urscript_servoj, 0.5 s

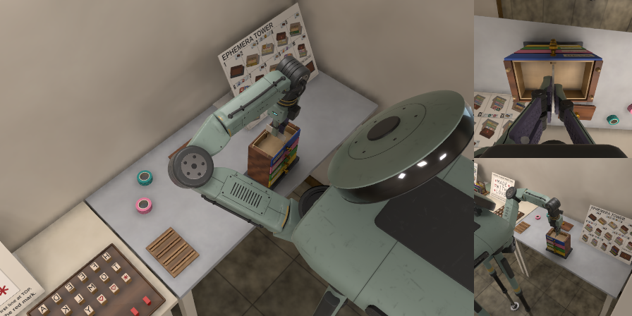R joints -34 113 65 123 -117 -97 80, 525 -202 1010, 11 1 -99, -6 100 0, 2. Torso joints 620. Base. Camera 56 503 2005, 39 -44 -81, -74 -67 0
servoj([-0.5848, 1.9806, 1.1273, 2.1543, -2.0495, -1.7016, 1.3981])
rq_move(251)
set_torso([0.620])
set_base([0.000, 0.000, 0.0000])

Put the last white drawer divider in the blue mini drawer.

servoj([-0.5848, 1.9730, 1.1373, 2.1651, -2.0387, -1.6938, 1.3919])
rq_move(254)
set_base([0.000, 0.000, -0.0001])
